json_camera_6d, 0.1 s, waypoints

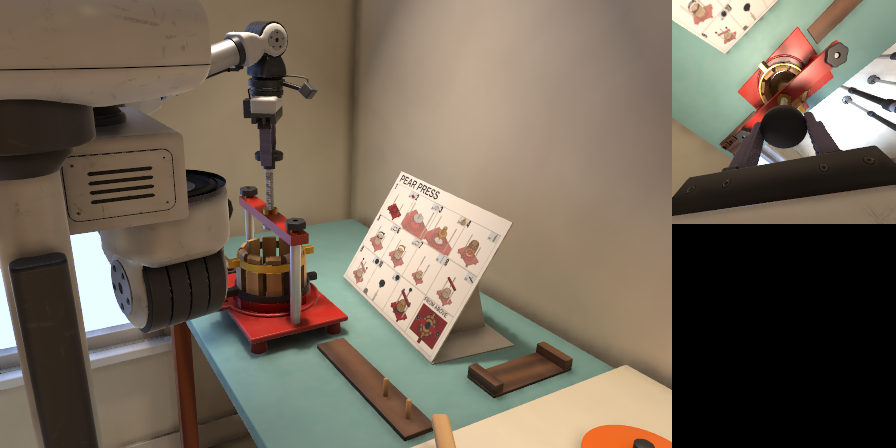R -135 -136 1136, -2 94 33, -3 33 -94, 55. Base. Camera 1349, 2 -95 -32
{"arm": {"position": [-0.135, -0.136, 1.136], "rotation": [1.000, 0.024, -0.019, -0.026, 0.327, -0.945], "gripper": 0.055}, "base": [0.000, 0.000, 0.000]}

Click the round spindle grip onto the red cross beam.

{"arm": {"position": [-0.135, -0.140, 1.135], "rotation": [0.999, 0.030, -0.019, -0.028, 0.333, -0.942], "gripper": 0.072}, "base": [0.000, 0.000, 0.000]}
